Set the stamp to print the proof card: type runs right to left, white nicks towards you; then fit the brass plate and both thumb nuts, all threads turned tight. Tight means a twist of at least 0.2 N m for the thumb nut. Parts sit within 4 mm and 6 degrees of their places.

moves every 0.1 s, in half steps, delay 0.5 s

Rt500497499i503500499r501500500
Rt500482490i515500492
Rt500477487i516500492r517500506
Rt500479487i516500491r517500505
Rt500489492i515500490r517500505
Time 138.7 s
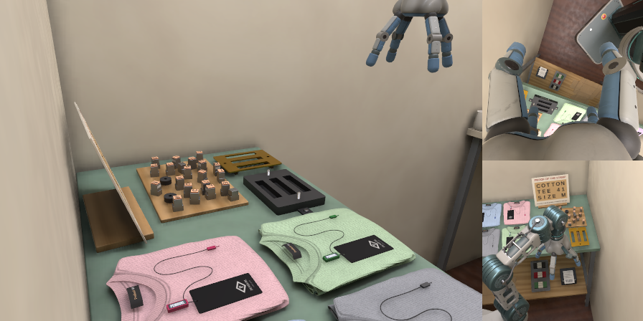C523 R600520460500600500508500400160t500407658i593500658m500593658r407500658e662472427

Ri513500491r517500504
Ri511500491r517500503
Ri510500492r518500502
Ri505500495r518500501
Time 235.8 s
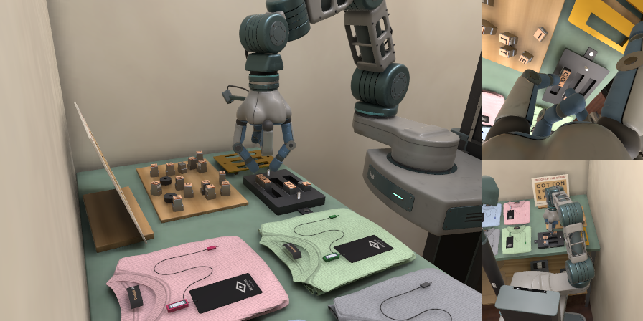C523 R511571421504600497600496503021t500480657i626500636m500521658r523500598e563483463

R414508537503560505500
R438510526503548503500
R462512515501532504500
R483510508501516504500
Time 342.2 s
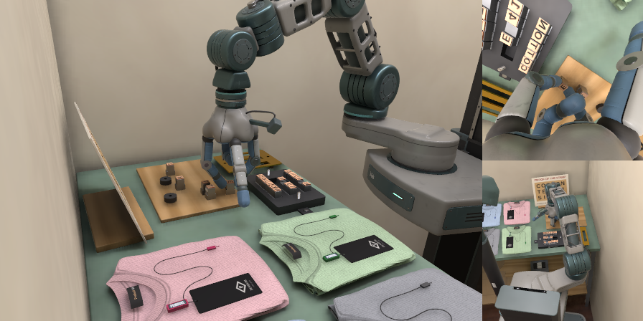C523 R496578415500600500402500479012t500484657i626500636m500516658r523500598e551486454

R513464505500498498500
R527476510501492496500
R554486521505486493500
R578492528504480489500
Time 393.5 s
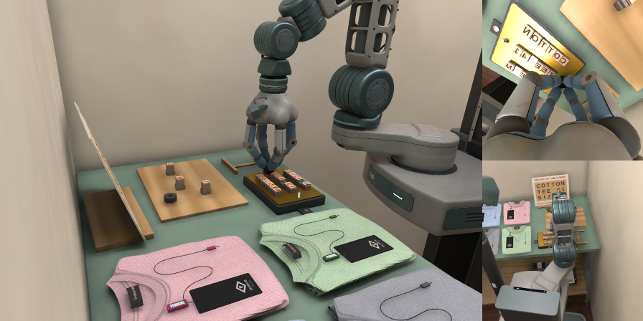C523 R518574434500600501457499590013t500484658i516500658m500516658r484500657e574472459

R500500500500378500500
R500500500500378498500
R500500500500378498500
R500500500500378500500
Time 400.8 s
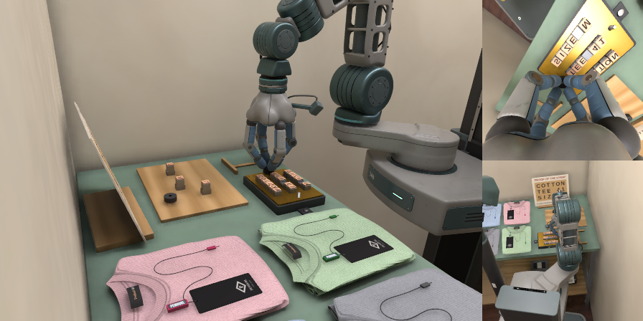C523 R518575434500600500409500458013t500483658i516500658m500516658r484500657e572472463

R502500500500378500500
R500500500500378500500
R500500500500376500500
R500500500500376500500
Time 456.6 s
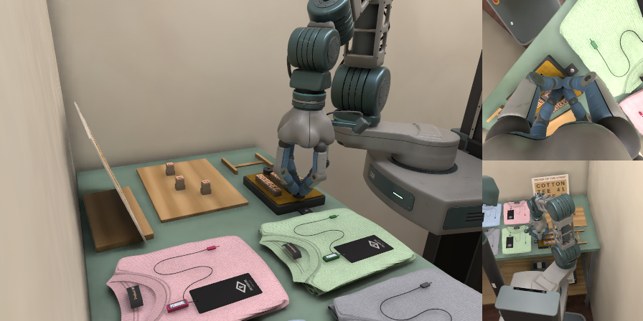C523 R531576406500600500409499460006t500488656i513500656m500513656r488500656e568472454

R498508500502564500500e493504497
R498508500500564500500
R498508500500562500500
R498508500500562500500
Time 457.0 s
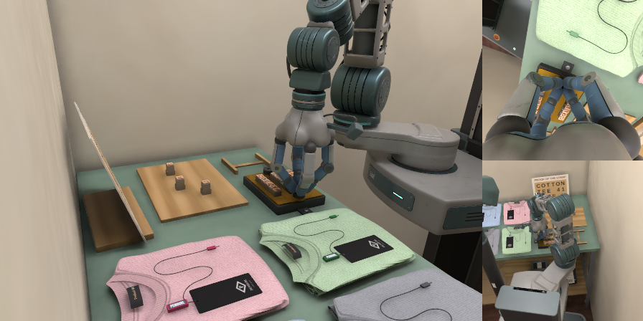C523 R531576405500600499400500502006t500488656i512500656m500513656r488500656e568472453

R498508500500564500500
R498508500500564500500
R498508500500564500500
R498508500500562500500
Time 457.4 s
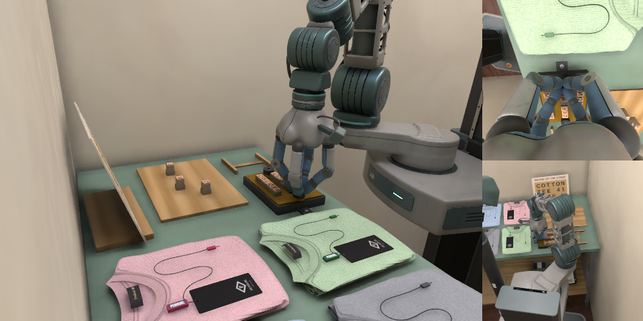C523 R531576405500600500411500545006t500488656i512500656m500513656r488500656e568472453

R498508500500548500500
R498508500500534500500
R498500500500496500500
hold
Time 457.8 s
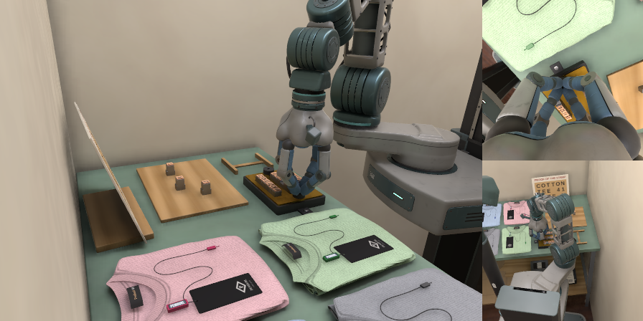C523 R531576405500600500438500578006t500488656i512500656m500513656r488500656e568472453

hold
hold
R500500500500500500500
R500502500500502500500
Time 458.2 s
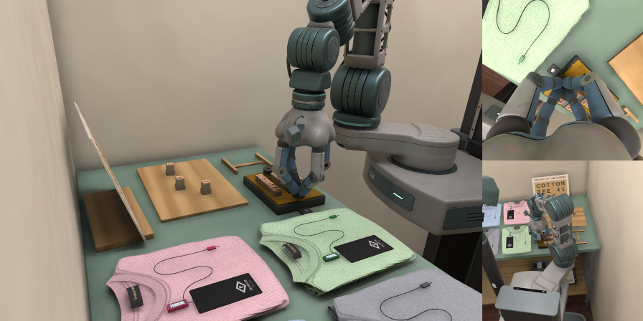C523 R531576405500600500462500592006t500488656i512500656m500513656r488500656e569472453

R500502500500518500500
R500504500500532500500
R500504500500528500500
R500504500500518500500
R500504500500510500500
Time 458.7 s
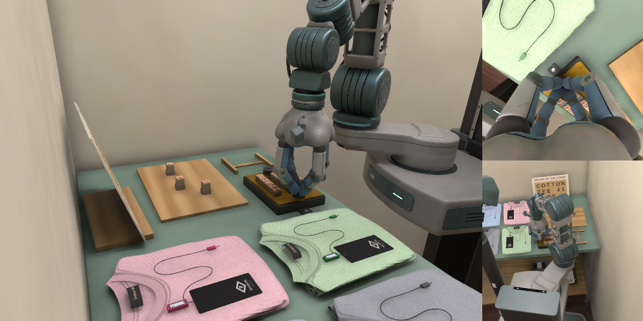C523 R531576405500600500455500590005t500488656i512500656m500513656r488500656e569472453

hold
hold
R500500500t500516490i474500482m500474482r526500482
R500496500t500508495i485500491m500485491r514500491
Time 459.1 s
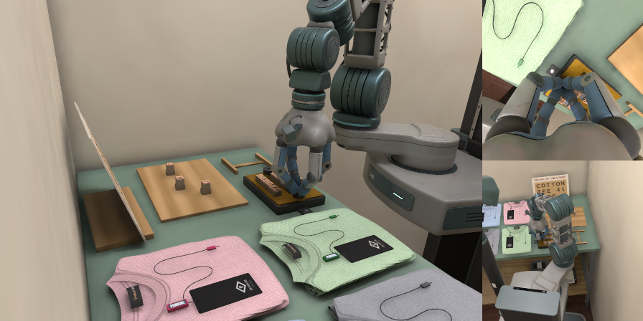C523 R531576405500600500470500595005t500488656i512500656m500513656r487500656e569472453

R500494500t500498500i500500499m500500499r500500499
R500490500t500494502i505500502m500505502r495500502
R500482500t500494502i506500502m500506502r494500502
R500482500
R500488500t500499501i503500501m500502501r497500501
R500496500r499500500
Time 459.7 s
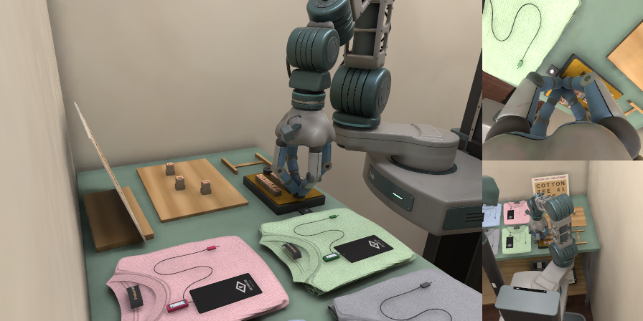C523 R531576405500600500472500596006t500488656i512500656m500513656r487500656e569472453

hold
hold
R500498500t500494500i506500500m500506500r495500500
R500494502t500482500i518500500m500518500r483500500
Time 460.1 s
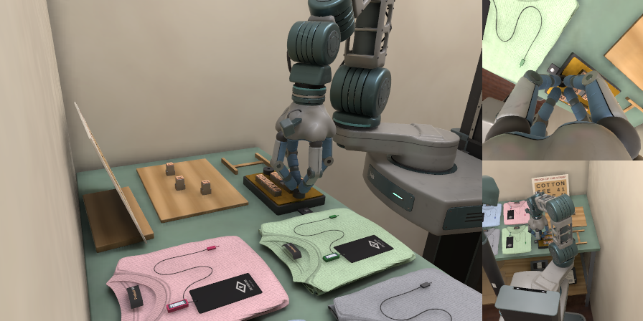C523 R531573405500600500473500596016t500482657i517500657m500517657r483500657e570471454

R500488510t500471500i529500500m500529500r472500500
R502478526t500468500i536500500m500536500r464500500
R505460552t500473500i528500500m500528500r471500500
R508444574t500484499m500518499
R508434584m500508499
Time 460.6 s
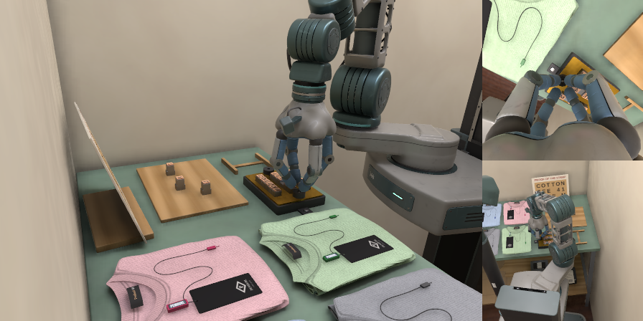C523 R531573405500600500473500596018t500481658i519500658m500518658r481500657e570471454

R508436582
R506452562
R504470538
R502488518
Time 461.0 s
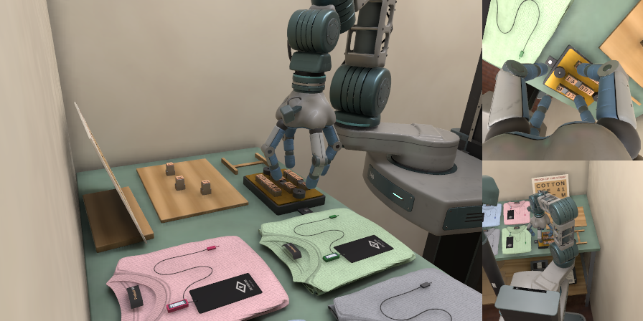C523 R532568411500600500473500596085t500447658i552500658m500552658r448500658e574471460

R499496506502500498500
hold
hold
hold
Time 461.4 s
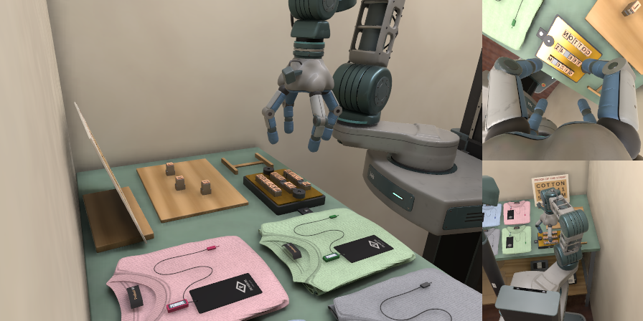C523 R533555427499600499473501596101t500440657i559500658m500560657r440500658e586473474

hold
hold
hold
hold
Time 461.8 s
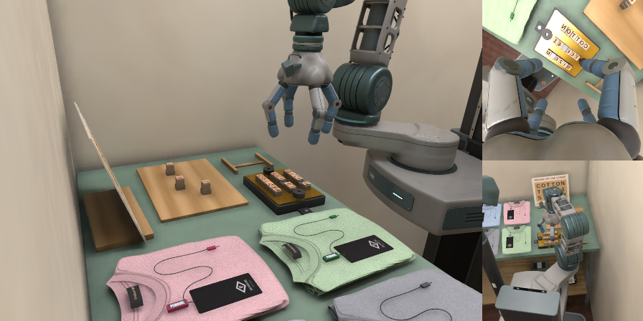C523 R533553429500600500473500596101t500440657i559500658m500560657r440500658e587473475

hold
hold
hold
hold
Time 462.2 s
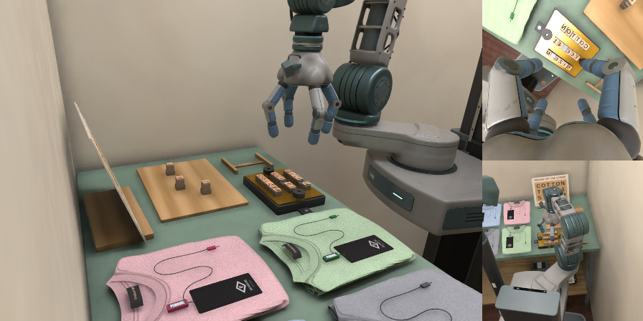C523 R533553429500600500473500596101t500440657i559500658m500560657r440500658e587473475

hold
hold
hold
hold
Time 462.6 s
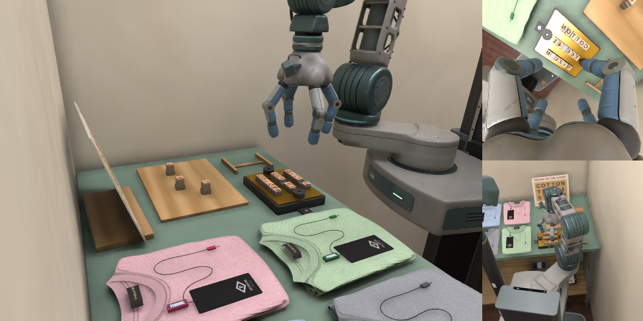C523 R533553429500600500473500596101t500440657i559500658m500560657r440500658e587473475

done
